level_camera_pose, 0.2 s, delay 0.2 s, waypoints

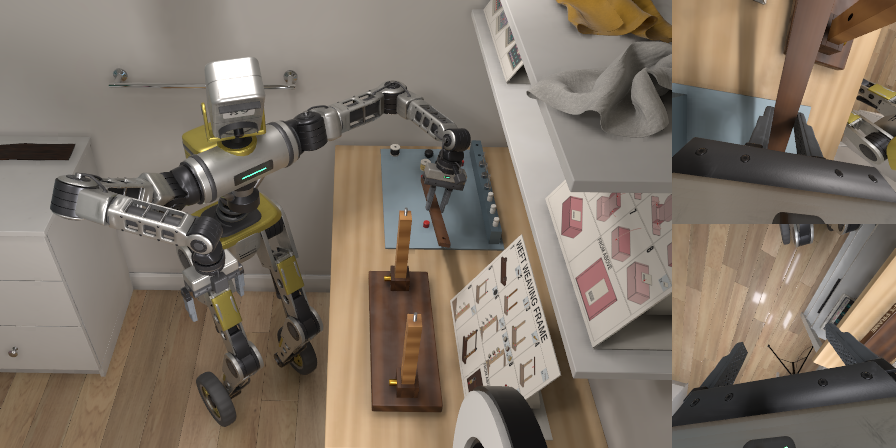R -267 1149 975, 0 100 0, 79 0 61, 110. L 282 1260 1422, -20 95 -23, -98 -20 3, 29. Base. Camera 1437, 0 68 73, 100 0 0
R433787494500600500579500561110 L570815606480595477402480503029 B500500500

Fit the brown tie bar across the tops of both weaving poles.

L571802583480595477402480503000
